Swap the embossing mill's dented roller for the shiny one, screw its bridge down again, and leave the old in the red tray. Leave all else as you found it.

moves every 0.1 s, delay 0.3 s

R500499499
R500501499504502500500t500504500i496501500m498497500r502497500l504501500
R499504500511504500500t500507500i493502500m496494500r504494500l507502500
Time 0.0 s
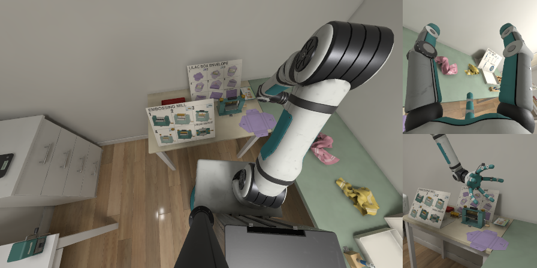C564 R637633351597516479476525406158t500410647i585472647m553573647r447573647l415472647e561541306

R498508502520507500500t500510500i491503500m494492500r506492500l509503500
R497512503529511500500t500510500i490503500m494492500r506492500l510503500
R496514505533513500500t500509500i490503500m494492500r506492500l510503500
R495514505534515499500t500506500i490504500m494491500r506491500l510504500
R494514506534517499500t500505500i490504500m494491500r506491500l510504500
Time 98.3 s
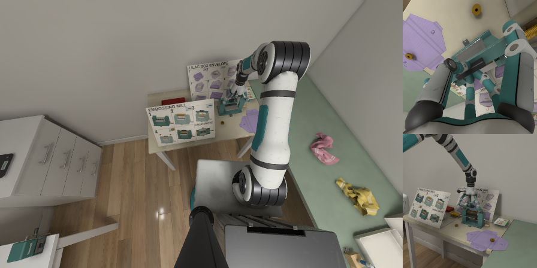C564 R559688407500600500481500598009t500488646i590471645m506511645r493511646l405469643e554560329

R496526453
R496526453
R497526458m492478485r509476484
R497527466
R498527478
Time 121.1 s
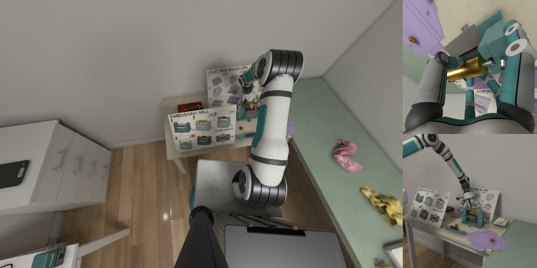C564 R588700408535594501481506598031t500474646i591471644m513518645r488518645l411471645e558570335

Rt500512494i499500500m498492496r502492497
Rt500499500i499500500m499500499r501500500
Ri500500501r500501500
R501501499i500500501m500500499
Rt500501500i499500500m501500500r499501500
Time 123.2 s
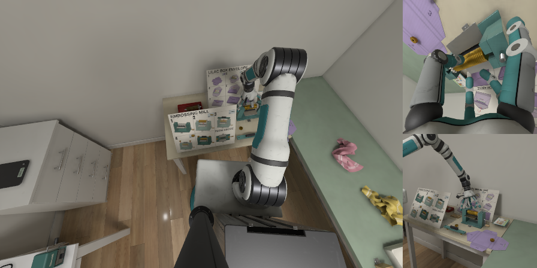C564 R588695408531595501481505598043t500470646i601468639m518523646r483523646l400468639e558567333

R504508463500501508500t500498501i503499497m501501501r499501501l498499498
R504514455500500504500t500511495i497501503m494492496r505492496l503501503
R505516451500500503500t500502500i500500499m499499500r500499500l499500500
R505516450500500504500t500502500i499500500m499499500r501498500l500500501
R505516450500500504500t500509496i498501501m495493496r505493496l503501503
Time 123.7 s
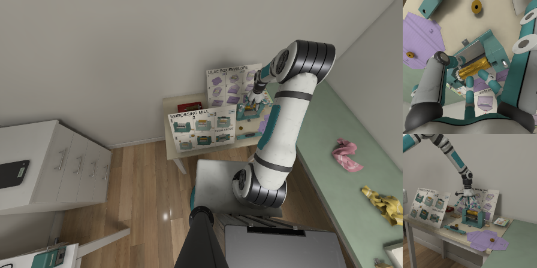C564 R590693396510599500481502598036t500473646i612464630m515521646r485521646l388463629e565559326

R505516450499500503500t500498502i503499497m501501502r499501502l499500499
R504516450499500503500t500499501i504499496m500500501r500501501l499500499
R504515454500500503500t500504499i503499498m497497499r502497499l501500500
R504512461500500503500t500498501i502499498m502503501r498503501l497499497
R503509471t500497502i504499496m502503502r498503502
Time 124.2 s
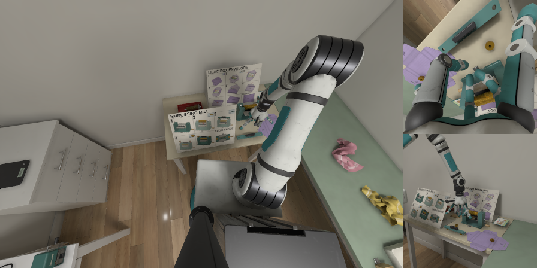C564 R592702369504600500481501598023t500480644i608465634m512516644r488515644l390464632e570553319

R501506481i504499496l497499498
R500503489l496499496
R500500495500500501500l498499498
hold
hold
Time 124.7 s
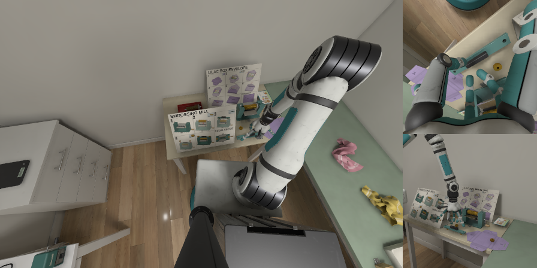C564 R593708353501600500481500598030t500477646i612464630m513519647r486519647l389464631e575552316

hold
hold
hold
R500500499
hold
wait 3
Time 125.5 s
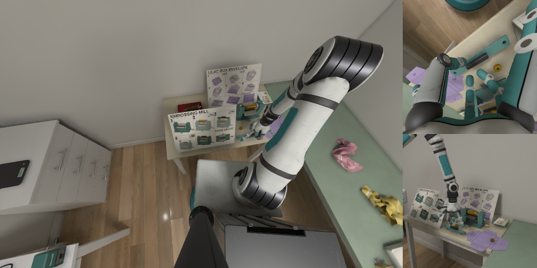C564 R593708352500600500481500598031t500477647i613464629m514519647r486519647l387463629e576552315

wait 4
R495507505
R492515510
R492522510
R495525507t500502500m499498500r501498500
R498521502t500505500m497496500r503496500
R499513499500501500500m497495500
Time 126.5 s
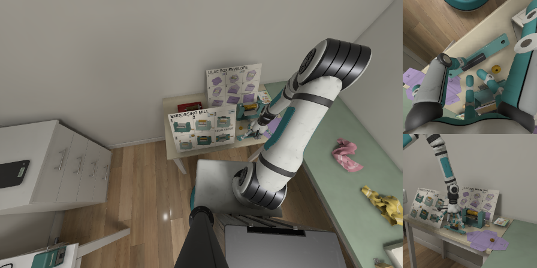C564 R591712355500600500481500598031t500477647i613464629m514519647r486519647l387463629e576554319

R500506499t500505500m497495500r503495500
Rt500505500m497495500r503495500
Rt500505500m496495500r504495500
Rt500505500m496495499r504495499
Rt500501499m498498499r502498499
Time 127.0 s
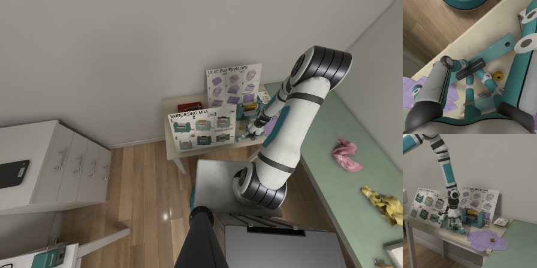C564 R590721356500600500482500598020t500482647i613464629m511514647r489514647l387463629e577562325

Rt500510494i497501503m494492494r506492494l501501501
Rt500520486i495502505m490485488r510485488l504502504
Rt500526481i494502505m488481484r512481484l506502506
Rt500525482i494502505m489482486r511482486l506502505
R500497500i494502505r510482487l506502505
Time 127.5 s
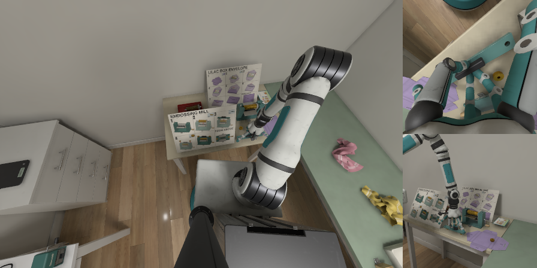C564 R590721356500600500482500598011t500485647i612464630m507511646r493511646l388464630e577562325

R500491500i494502505m490482487l506502505
R500483499i494502504l506502505
R500478499i494502504r509482487l506502504
R500476499i494502504m491481487l503501502
R500481499i493502504
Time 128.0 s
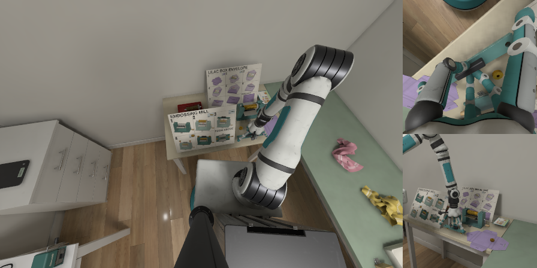C564 R590719356500600500482500598009t500486646i603467638m506510646r494510645l396466637e576561324

R500488499r509481487l503501502
R500494499
Ri497501502r508481487
hold
hold
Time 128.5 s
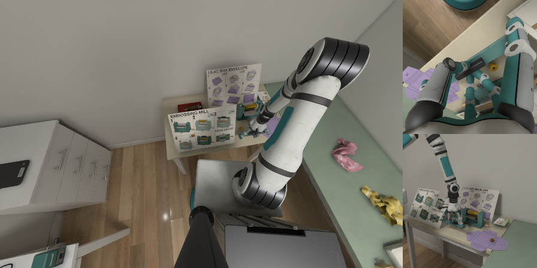C564 R590710356500600500482500598009t500486646i594470643m506510646r494510645l402468641e574554319

R501495507i499500500m492480486
R501489516
R502482528
R503478536499500500500i499500500r507481487
R503475541
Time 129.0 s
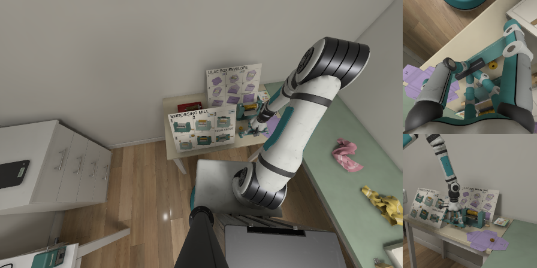C564 R590709358500600500482500598009t500486646i591471645m506510646r493510645l404469642e574554319

R503475544499500499500
R503474544t500525482i499500500m493480486r507480487
R503473544499500500500
R503473544
R503475543499500500500
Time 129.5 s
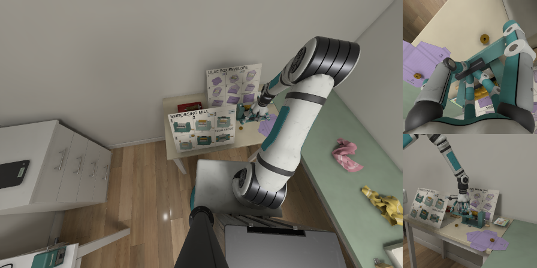C564 R591698378500600498482502598009t500486646i590471645m507510646r493510645l404469642e570554320

R502477539m494480487r506480488
R502482533
R501494522500500500500
R500505512
R500510504
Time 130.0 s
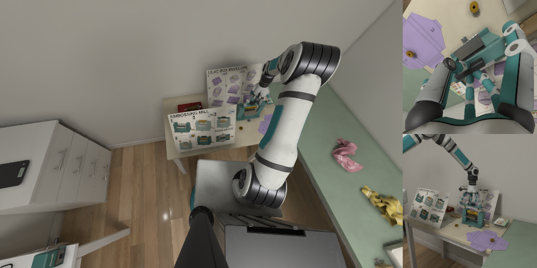C564 R593683403501600496482504598009t500486646i589471645m507510646r493510646l404469642e569560326

R500509500
R501505499m495479487r505480487
hold
hold
hold
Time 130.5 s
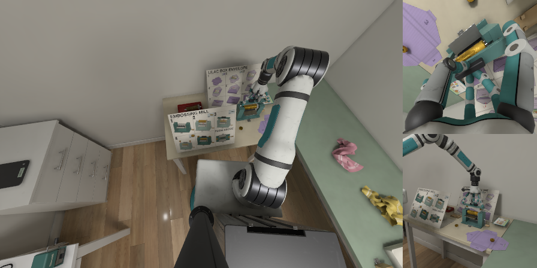C564 R593686408501600495482505598009t500486646i589471645m507510646r493510646l404469642e569565330

hold
Rr504480488
R500498499
hold
Rm496480488r503480488
R500500499
R500503499502500500500
R500506498503500500500
R500507498
R500507499
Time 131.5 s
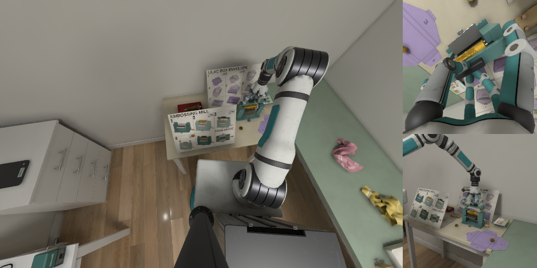C564 R593687409501600496482504598009t500486646i589471645m507510646r493510646l404469642e569566330

R501509500
R501510499m497479488r502480488
R500509499
R500506499501500500500
hold
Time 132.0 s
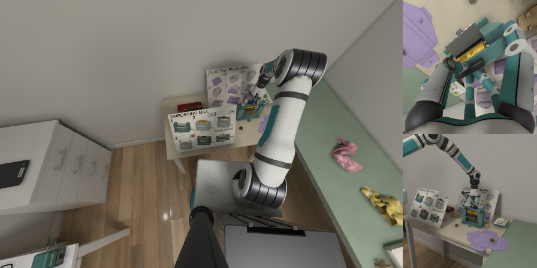C564 R593692408501600498482502598009t500486646i589471645m507510646r493510646l404469642e570567331

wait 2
Rt500515491m497489494r503489494
Rt500501499m500499499r500499499
Rt500499500m501500500r499500500
Rm501500500r499500500
Rt500500499m501500500r499500500
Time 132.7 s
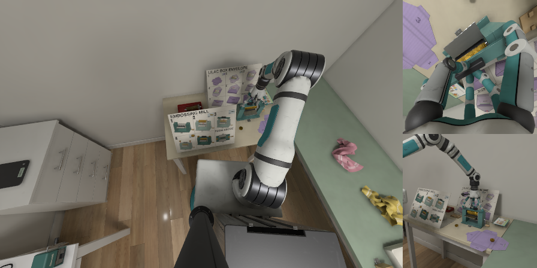C564 R593695409501600499482501598009t500486646i589471645m507510646r493510646l404469642e570569332

R500498499t500499499
R500493499t500496499i502500499m503503499r496503499l499500499
R500487499t500491500i511496494m507509499r493508499l491497494
R500481498t500490501i513496492m508510500r492510500l490497493
R500478499t500494501i516495490m505507501r495507501l491497493
R500480499i514496490l495498496
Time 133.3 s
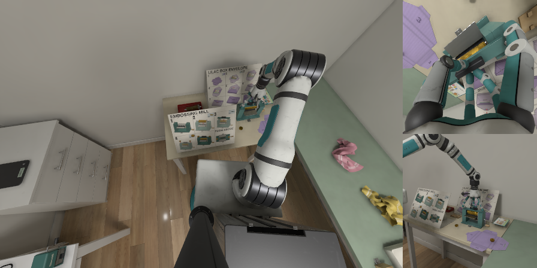C564 R593693409501600499482501598017t500481645i590471644m509513646r491513646l404469642e570568332

R500485499501500501500i510497492l496498496
Ri506498495
R501497499l496499497
Ri502499498l495499496
Rl496499497
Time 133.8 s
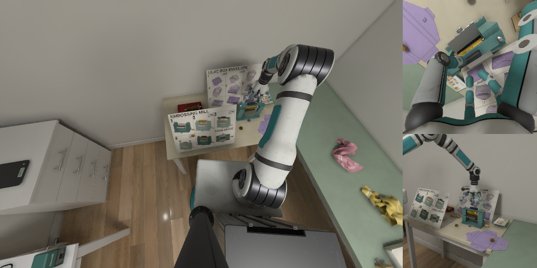C564 R593684409500600500482500598036t500474646i610464631m515521646r485521646l395465636e569563328

Rr500501501l494498495
Rt500491503i497501503m505508503r495508503l499500499
Rt500471506i488504509m518524506r483524506l508503506
Rt500451504i479507515m530541503r470541503l518506512
Rt500451498i477508514m532543497r468543497l521507511
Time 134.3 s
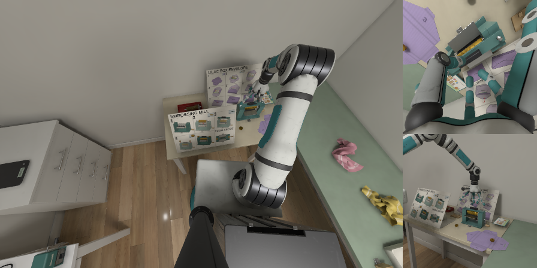C564 R593684409500600500482500598037t500473647i612463629m515521646r484521647l391464632e569563328

Rt500464494m523531494r477531494l514504506
hold
Ri496501502
hold
Rm500501500
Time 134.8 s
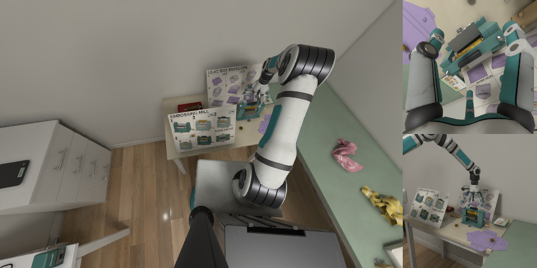C564 R593684409500600500482500598155t500414648i588472645m551569648r450569648l415472647e569563328

R500499498t500505500i498501500m499499500r501499500l502501500
R500498496500502500500t500508500i495502500m497496500r503496500l505502500
R500497494500506500500t500511500i492503500m495493500r505493500l508503500
R500496492500509500500t500510500i490503500m494492500r506492500l510503500
R499496490500512500500t500508500i490503500m494492500r506492500l510503500
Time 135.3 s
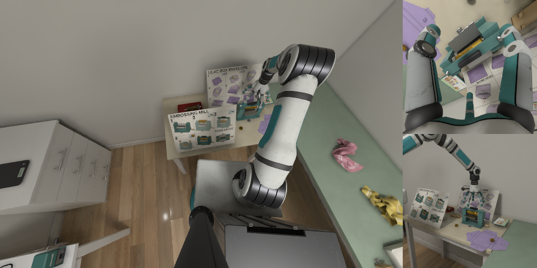C564 R593684408500600500482500598158t500413647i584473647m552572647r448572647l416473647e569563328

R499496488500514500500t500505500i490503500m494491500r506492500l510503500
R499496487500515500500t500504500i490503500m494491500r506491500l510503500
R499498487500515500500t500504500i489503500m493491500r506491500l511504500
R499499487500514500500t500506500i489503500m493491500r506491500l511504500
R498499488500514500500t500507500i489504500m493491500r507491500l511504500
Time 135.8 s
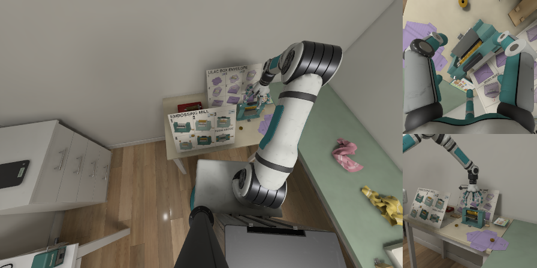C564 R592682404500600500503500600131t500427647i570478647m543559647r457559647l431477647e569559325

R498500488500515500500t500508500i489504500m493491500r507491500l511504500
R498501487500515500500t500508500i489504500m493491500r507491500l511504500
R498503487500515500500t500508500i489504500m493491500r507491500l511503500
R498504488500515500500t500508500i489504500m493491500r507491500l512503500
R498505488500515500500t500509500i489504500m493490500r507491500l512503500
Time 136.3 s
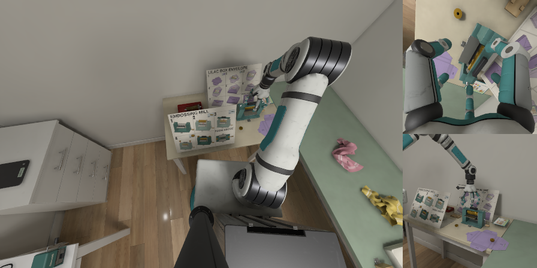C564 R591682397500600500531500595102t500436647i553483647m533546647r466546647l447483647e568555322

R498506488500515500500t500510500i488503500m493490500r507490500l512504500
R498507488500515500500t500510500i488503500m493490500r507490500l511504500
R498508489500515500500t500511500i488503500m493490500r507490500l511504500
R497509489500514500500t500511500i494502500m496495500r504495500l505502500
R497511488500514500500t500511499i495502499m496495499r504495499l505502499
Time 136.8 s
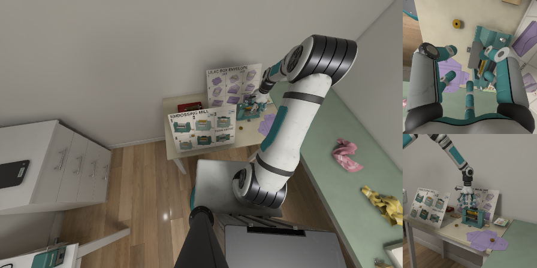C564 R590685391500600500557500582071t500450647i537488647m523532647r476533647l464488647e568553320

R497512488500515500500t500511499r503496499
R497514489500515500500t500506500l503501500
R497515489500515500500t500505500
R496516489500515500500r500499500l499500500
R496516489500515500500t500507497i491503496m494492496r506492496l509503496
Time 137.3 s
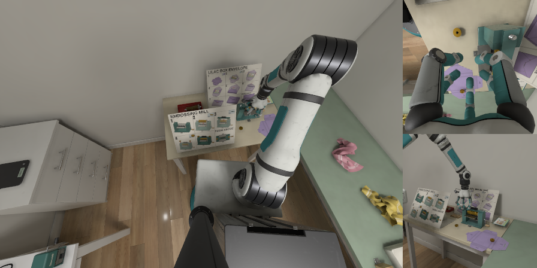C564 R589691385500600500578500563045t500467646i528491646m517524647r483524647l472491646e568553320

R497516489500514500500t500501500i499500500m500499500r500500501l501500500
R497517489501514500500t500503499i497501499m498497499r502497499l504501499
R497517489501515500500t500509497i490503495m494491495r507491495l511503495
R496516489500515500500t500499501i502499501m501502501r499502501l498499501
R497516489500515500500t500497501m503505502r496505502l494498502
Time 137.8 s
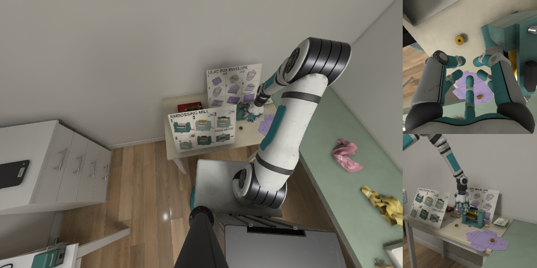C564 R587701380500600500592500539035t500472646i524492645m514520645r486520645l477493645e569555322

R497516489500514500500t500495503i508498504l491497504
R497513491500512500500i504499502m503504502
R498510493500510500500
R498508494500508500500
R499506495501506500500
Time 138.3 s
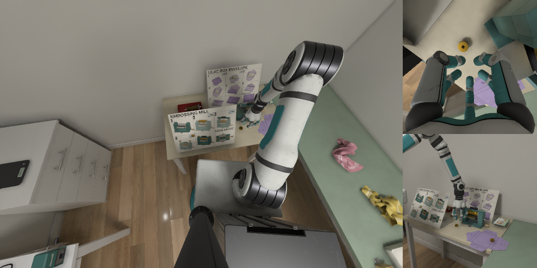C564 R585710375500600500599500512038t500472646i525492646m515522646r484522646l474491646e569559325

R499504496501504500500
R500503497500503500500
R500501498
hold
hold
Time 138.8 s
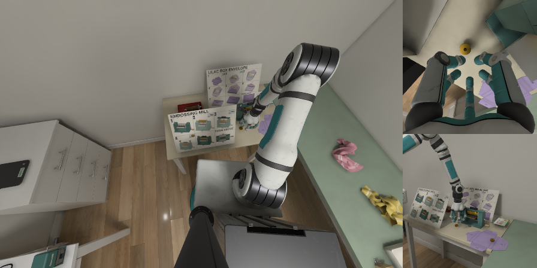C564 R584714372500600500600500499040t500472647i526491647m516523647r483523646l474491647e570561327

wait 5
R495504501
R489509502
R485514503
R484518503
R489520502
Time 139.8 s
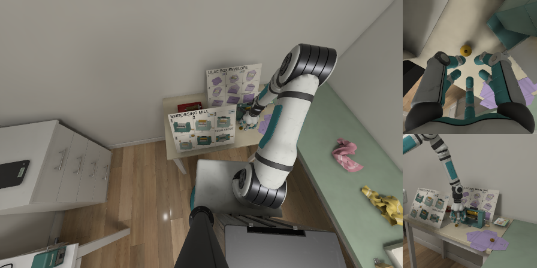C564 R582716373500600500600500498040t500472647i526491647m516523647r483523646l474491647e569562328

R496518501
R500514499
R500509499
R500504499
hold
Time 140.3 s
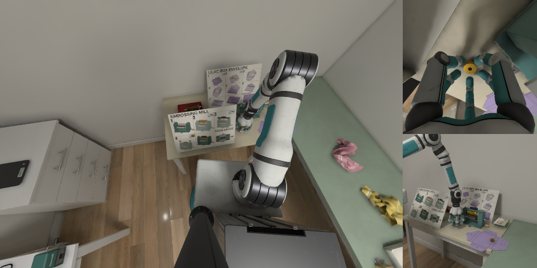C564 R577726374500600499600500498040t500472647i526491647m516523647r483523646l474491647e567569333

hold
Rt500503500i498501500m499498500r501499500l502501500
Rt500506500i495502500m497495500r503496500l505502500
Rt500506500m495493500r505493500
Rt500506500i495501500m497495500r503496500l505502500
Rt500505500i495501500m497495500r503496500l506502500
